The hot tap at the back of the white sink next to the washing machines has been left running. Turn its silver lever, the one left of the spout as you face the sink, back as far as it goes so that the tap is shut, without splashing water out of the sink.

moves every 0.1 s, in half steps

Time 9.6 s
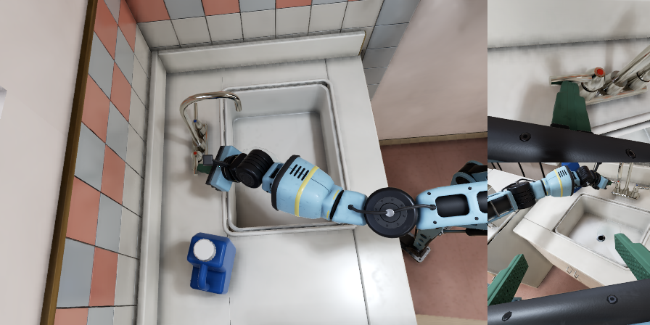C569 R594633394443557441430504572110e659670420 L450730336427562527535500594000e557678288

L520478486501498502540
L539462484501498502540
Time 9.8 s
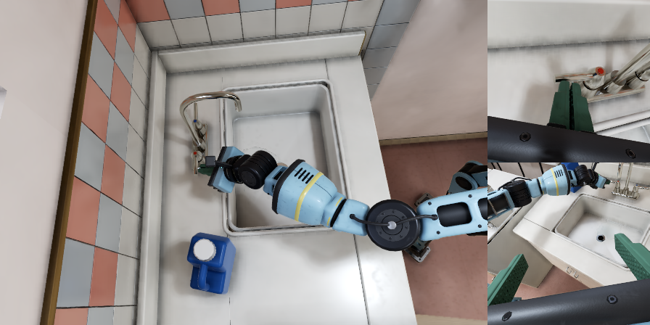C569 R593633393443557441430505572110e659670420 L453728334426562527534499594009e558678282

L556446488498500501540
L557430487498500501540
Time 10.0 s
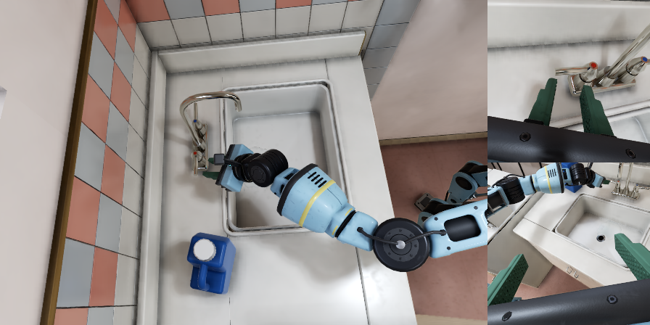C569 R594633393443557441430504572110e659670420 L459721333426561527534500594038e559675272

L552430490500500500540
L543438491500500500540
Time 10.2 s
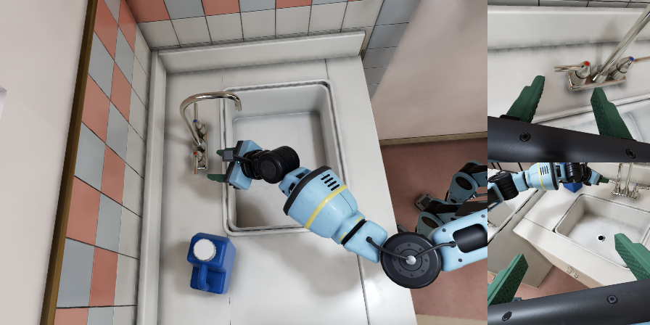C569 R594633393443557441430504572110e659670420 L463715332426561527534500594060e560672265

L533448492500500500540
L520468495500500500536
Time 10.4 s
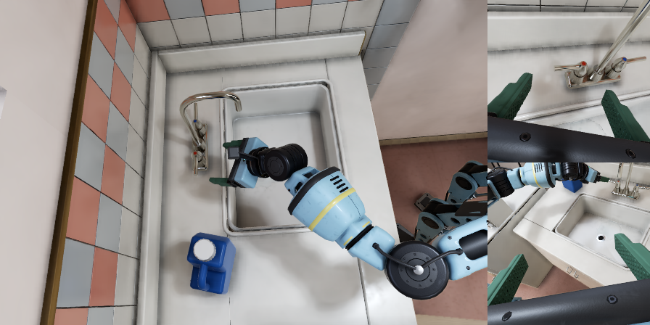C569 R594633393443557441430505572110e659670420 L468709331425561527534500594096e560669260

hold
L501500502
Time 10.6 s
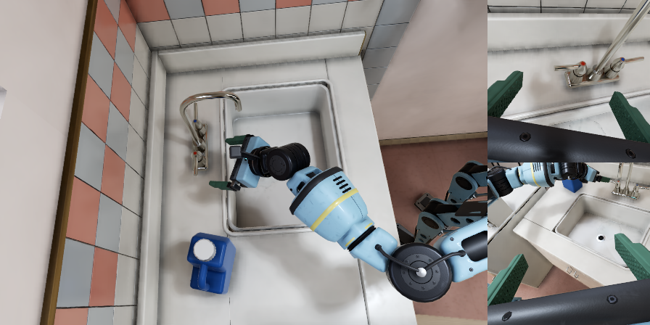C569 R594633393443557441430505572110e659670420 L468708331425561527534500594110e561668259

hold
hold
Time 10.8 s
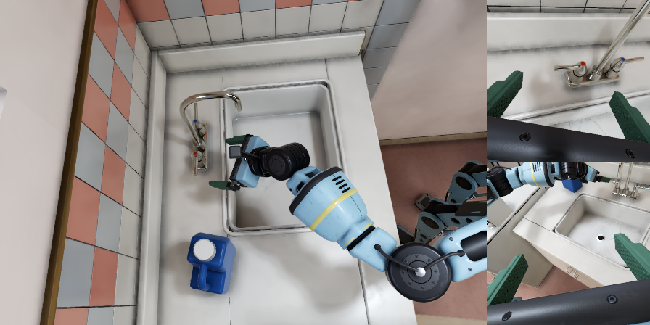C569 R594633393443557441430505572110e659670420 L468708331426561527534500594110e561668259

hold
hold
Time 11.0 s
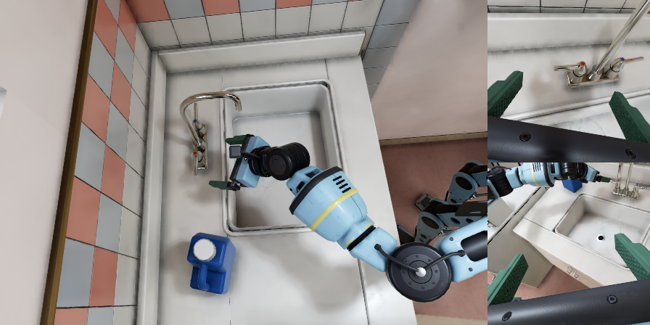C569 R594633393443557441430504572110e659670420 L468708331425561527534500594110e561668259

hold
hold
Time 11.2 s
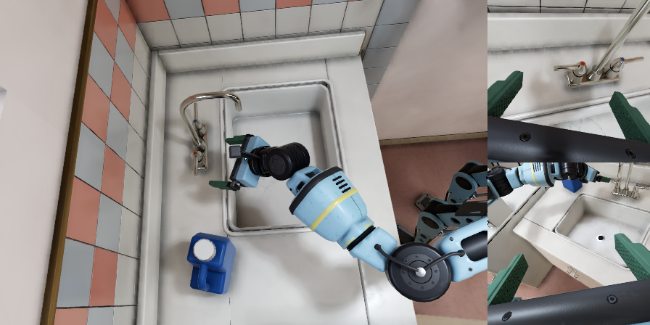C569 R594633393443557441430504572110e659670420 L468708331426561527534500594110e561668259

hold
hold
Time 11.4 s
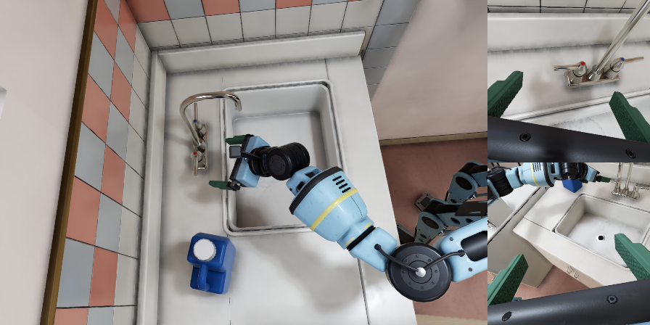C569 R594633393443557441430504572110e659670420 L468708331426561527534500594110e561668259

hold
hold
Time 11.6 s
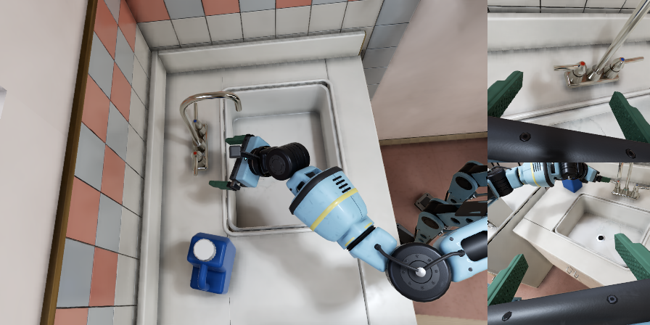C569 R594633393443557441430504572110e659670420 L468708331426561527534500594110e561668259

hold
hold
